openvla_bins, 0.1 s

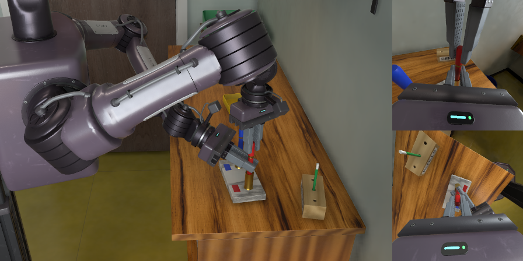R 132 37 1072, -1 85 53, -83 29 -48, 13. L 134 83 1099, 85 51 -13, -41 48 -78, 11. Base. Camera 740, 1 -85 -53

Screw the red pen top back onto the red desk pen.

128 128 128 128 165 151 0 128 128 128 128 128 128 1 128 128 128
